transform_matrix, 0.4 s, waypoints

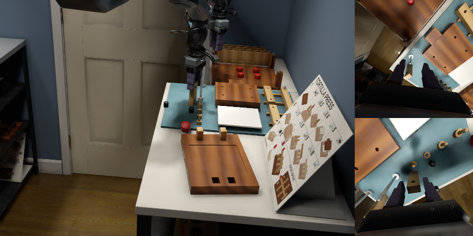R 363 103 99, 0 0 -100, -22 -97 0, 48. L 400 330 200, -1 0 -100, 67 -75 0, 44. Base. Camera 694 -1494 759, -21 87 -45, 96 26 5
right matrix: 0.975 -0.223 0.001 0.363 -0.223 -0.975 0.004 0.103 0.000 -0.004 -1.000 0.099; gripper: 0.048
left matrix: 0.746 0.666 -0.007 0.400 0.666 -0.746 0.000 0.330 -0.005 -0.004 -1.000 0.200; gripper: 0.044
base: 0.000 0.000 0.000

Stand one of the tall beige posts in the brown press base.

right matrix: 0.975 -0.223 0.001 0.363 -0.223 -0.975 0.004 0.103 0.000 -0.004 -1.000 0.098; gripper: 0.003
left matrix: 0.746 0.666 -0.007 0.400 0.666 -0.746 -0.001 0.330 -0.005 -0.004 -1.000 0.200
